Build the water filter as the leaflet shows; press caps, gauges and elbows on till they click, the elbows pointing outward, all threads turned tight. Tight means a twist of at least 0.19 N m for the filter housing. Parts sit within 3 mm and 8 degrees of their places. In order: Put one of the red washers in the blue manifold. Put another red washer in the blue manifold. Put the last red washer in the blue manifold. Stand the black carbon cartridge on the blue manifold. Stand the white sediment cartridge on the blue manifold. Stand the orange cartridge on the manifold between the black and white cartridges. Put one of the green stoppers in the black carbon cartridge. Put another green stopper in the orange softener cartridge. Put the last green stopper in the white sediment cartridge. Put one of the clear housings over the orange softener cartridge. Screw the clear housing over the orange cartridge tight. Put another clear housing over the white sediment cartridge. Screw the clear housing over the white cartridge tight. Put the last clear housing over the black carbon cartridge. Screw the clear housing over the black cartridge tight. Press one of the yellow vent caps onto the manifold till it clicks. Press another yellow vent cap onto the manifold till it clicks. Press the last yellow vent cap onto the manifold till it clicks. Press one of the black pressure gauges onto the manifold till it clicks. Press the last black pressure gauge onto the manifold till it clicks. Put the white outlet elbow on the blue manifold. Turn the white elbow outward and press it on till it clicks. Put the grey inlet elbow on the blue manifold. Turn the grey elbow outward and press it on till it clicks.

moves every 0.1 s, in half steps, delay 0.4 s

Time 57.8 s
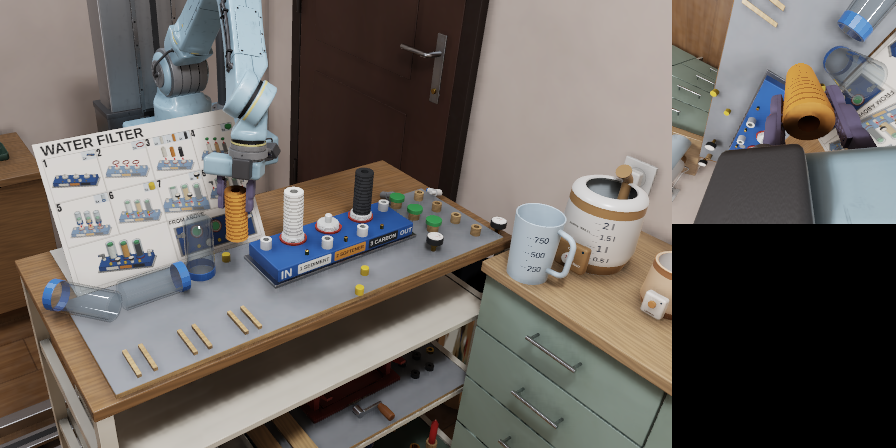C530 R466643516497598482401500515041e447545592

R570446578502478499500
R572450582500478500500
R572460582499478498500
R570492578499480498500
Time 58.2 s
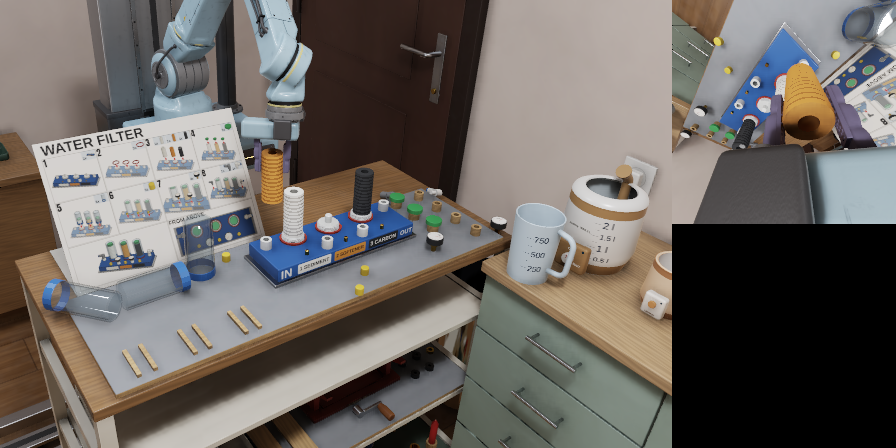C530 R481631533500598482400499498041e448538606

R564530570500480500500
R546574546500482500500
R523600523500484500500
R507606507500488500500
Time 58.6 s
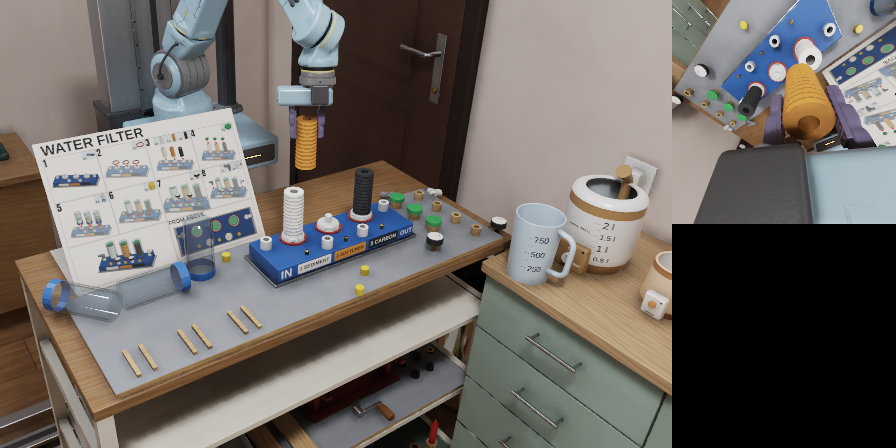C530 R497621550504598481402500481041e448534616

R503598501499490498500
R500578500
R499550498498496501500
R500524500
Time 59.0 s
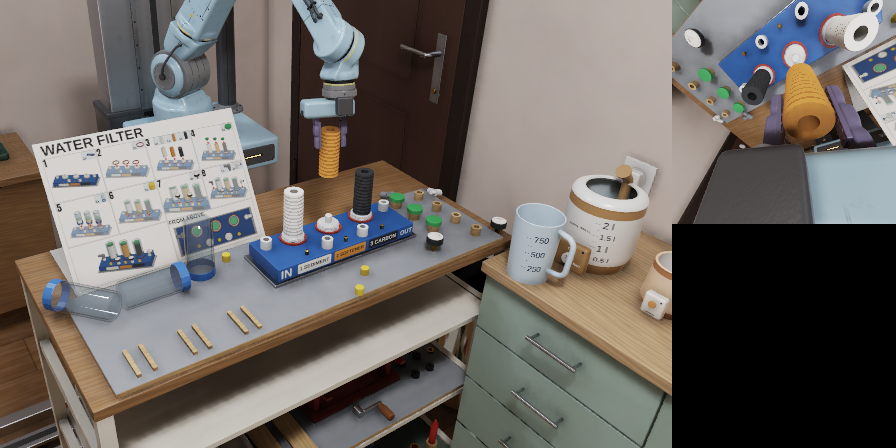C530 R505638559506598482405500469041e457540614

R500508500500500500500
hold
R497498499
hold
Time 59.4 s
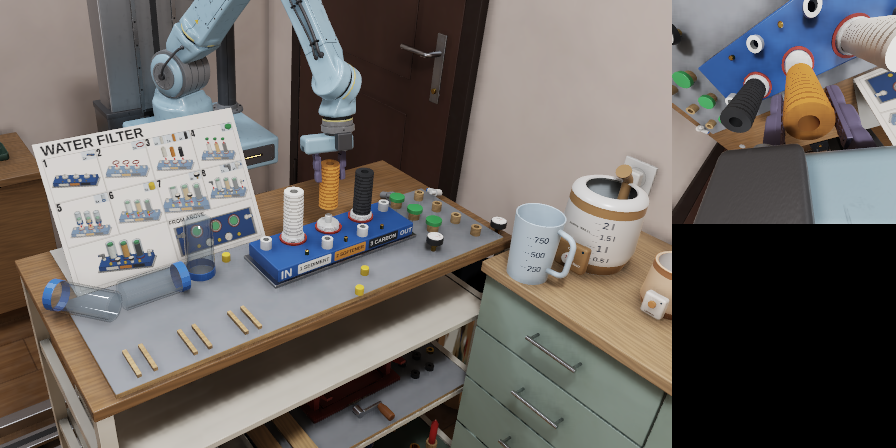C530 R506653559507598482407500464041e462545610

hold
hold
hold
hold
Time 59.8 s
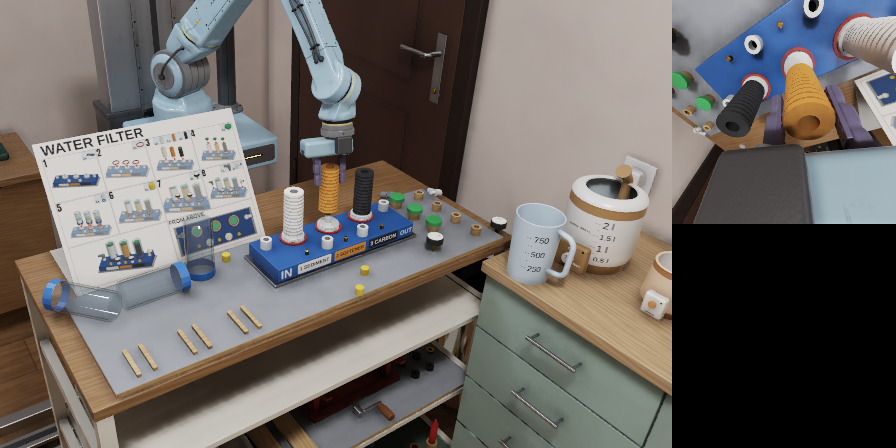C530 R505653559507598482406500465041e461544609

R502502499
R503506498
R502508496498500501500
R502508496
R504510495498500501500
R502510496
R502510499
R500508500
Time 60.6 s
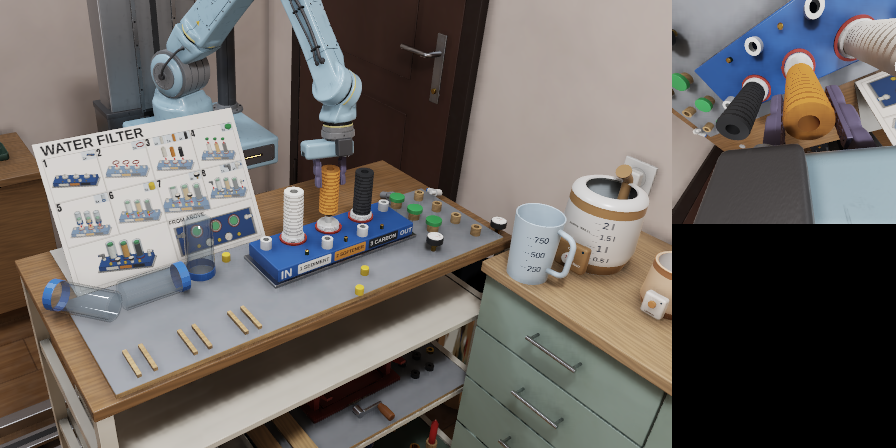C530 R506655559507598481406500465041e463546609

R500510500
R500510500
R500510500
R500510500
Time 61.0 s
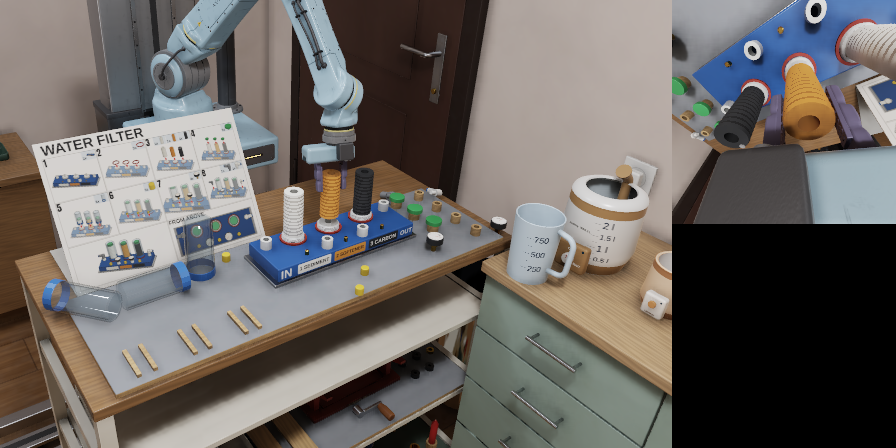C530 R506657558506598481406499465041e464547608

R500510500
R500508500
R500508500
R500506500
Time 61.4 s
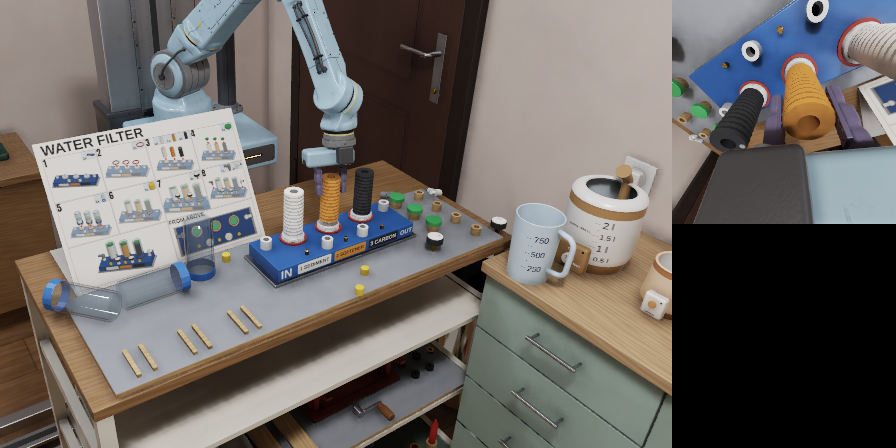C530 R506659558506598481406499465041e465548608

hold
hold
R500500500
hold
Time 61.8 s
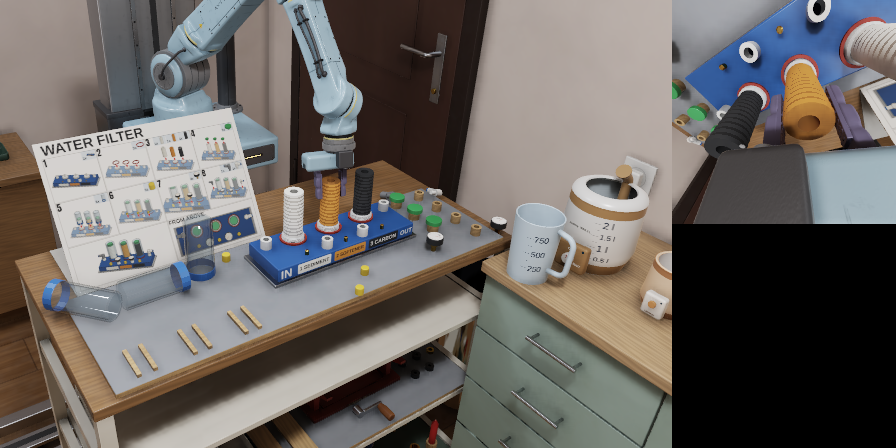C530 R506661558506598481406499465041e466549607

hold
hold
R500500500500500500512
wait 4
R503500501
R504494502
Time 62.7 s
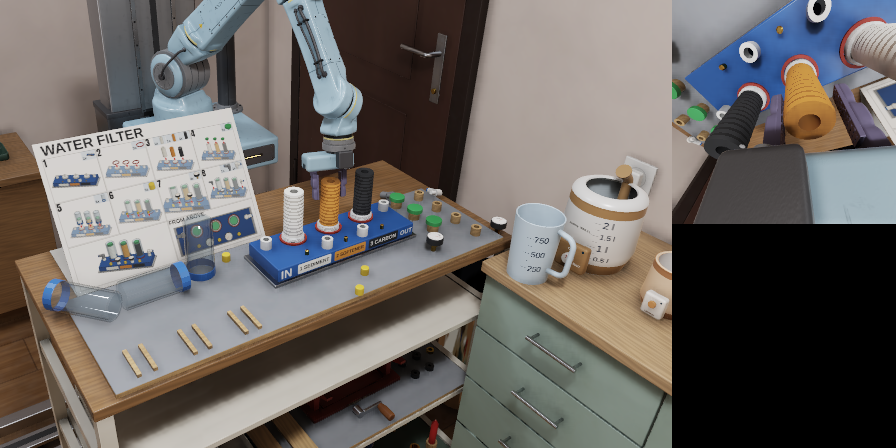C530 R506661558506598481406499465053e466549607

R503472505
R501446509500500500497
R503420515500498500500
R515414526501496502500
R540440552505494504500
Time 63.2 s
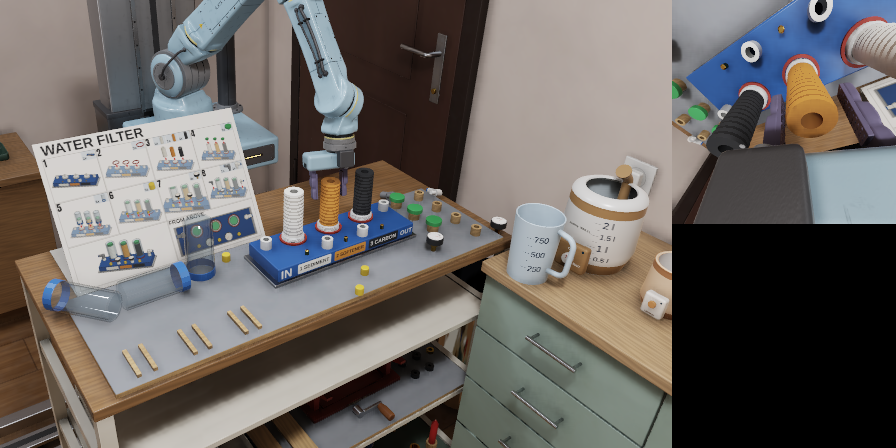C530 R507659559506598481406499465053e465548608

R566478576508492504500
R577510586508490504500
R575528587508488504500
R574536585509488506500
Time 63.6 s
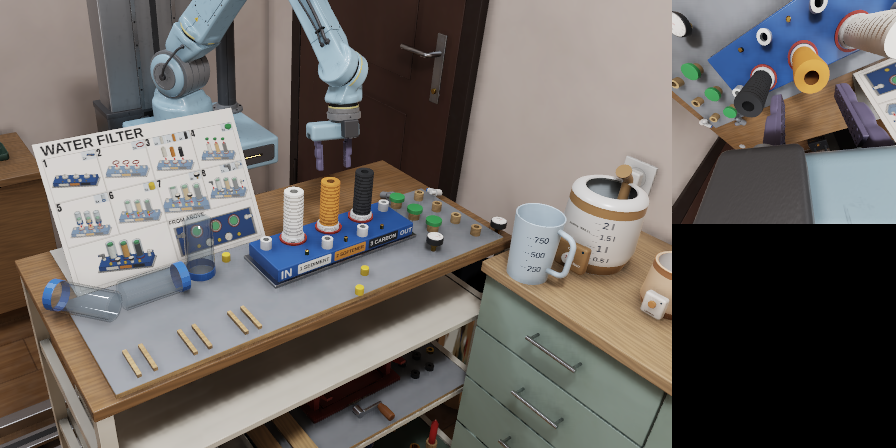C530 R511643565506598482407499462050e460541616

R575538582509488506500
R574544581511488505500
R571554580509486503500
R561568570509488503500
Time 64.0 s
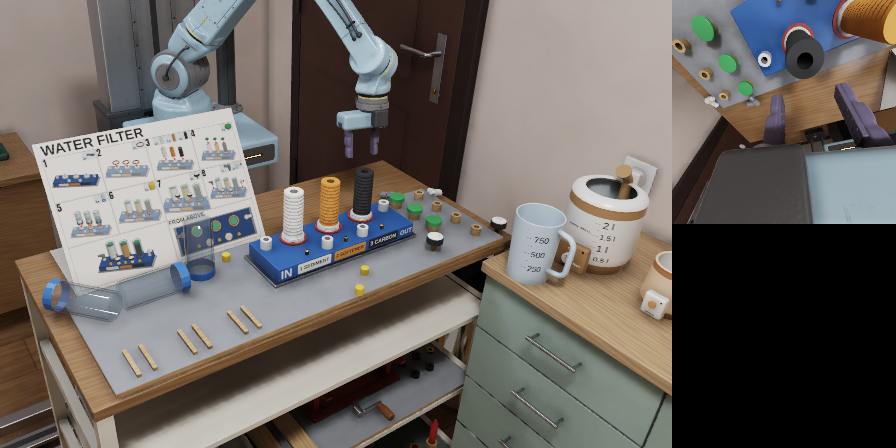C530 R527647584503599489411497455050e470546622

R551582557509490503500
R536592539507490503500
R520588523506492501500
R511568512504496499500
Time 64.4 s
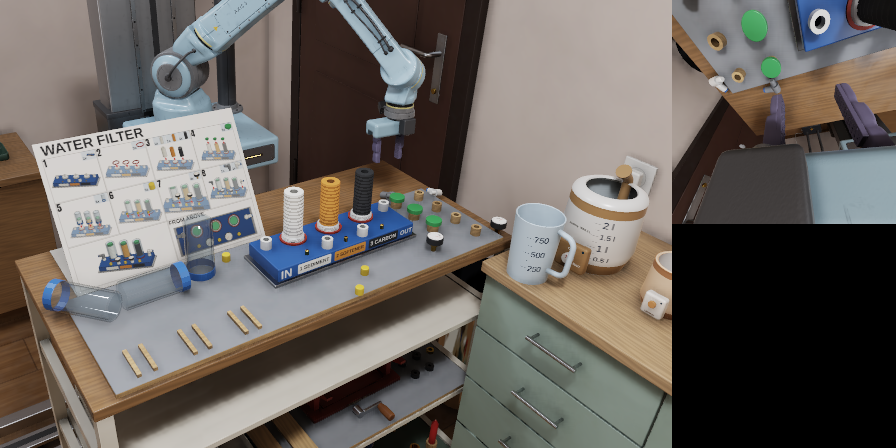C530 R542659601500600496416498446050e482557625

R504546502502498499500
R500520500
R500506500
hold
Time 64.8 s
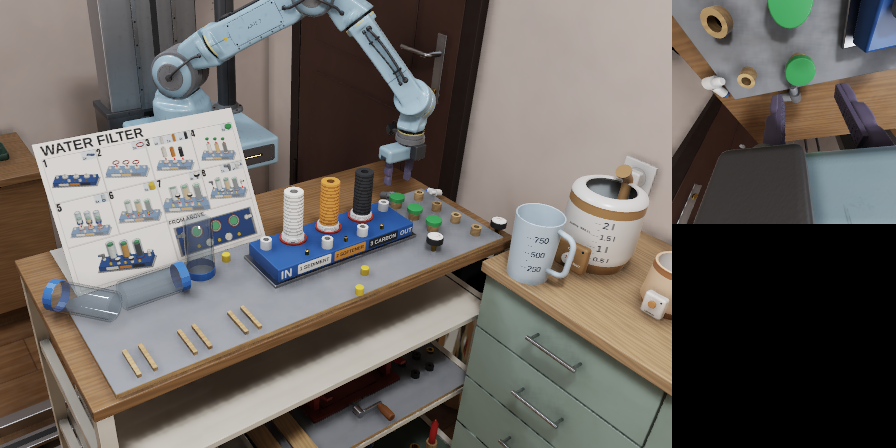C530 R548677607498600500419499442050e491570624

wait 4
R501512497
R501526494
R498528494
R494522494502500499460
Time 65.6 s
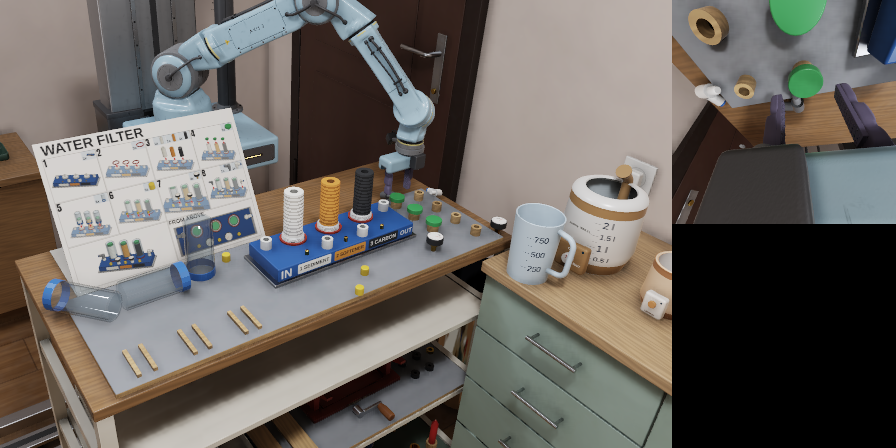C530 R548680607499600500419499441050e492572623

R493512497502500499460
R498504497500500500460
hold
hold
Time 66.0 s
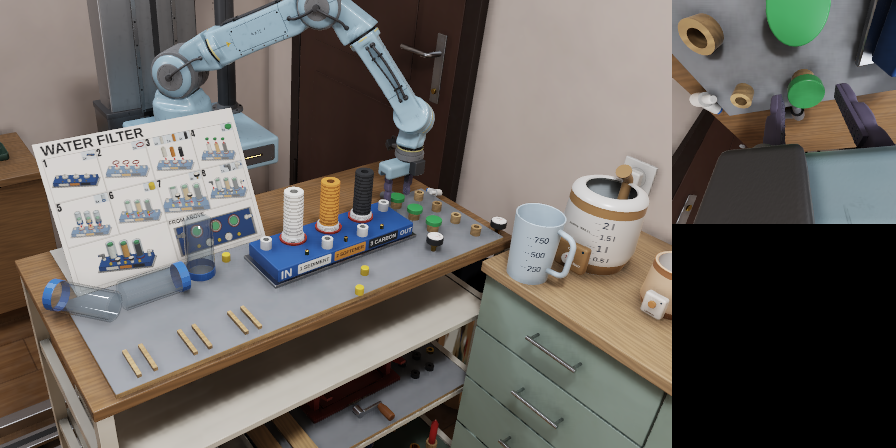C530 R548684606499600500419499441050e494575622

R500500500
R500500500500500500460
R500500500500500500463
hold
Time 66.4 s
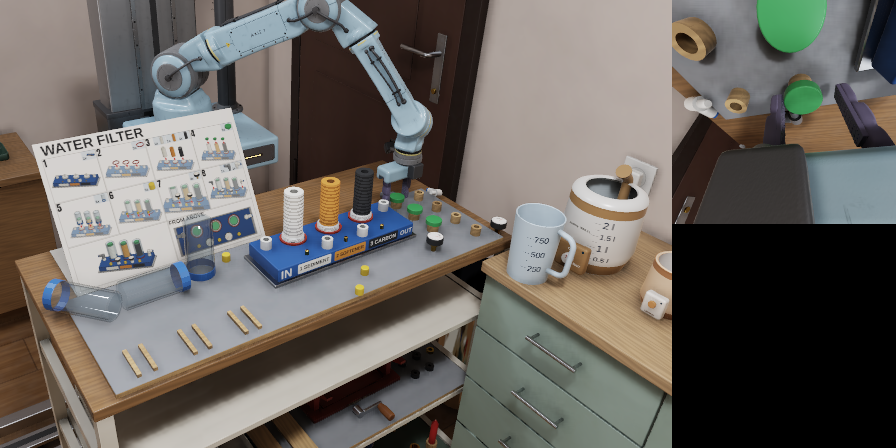C530 R547685605499600501419500441050e494575622

hold
R500496500
R500476500
R498452497
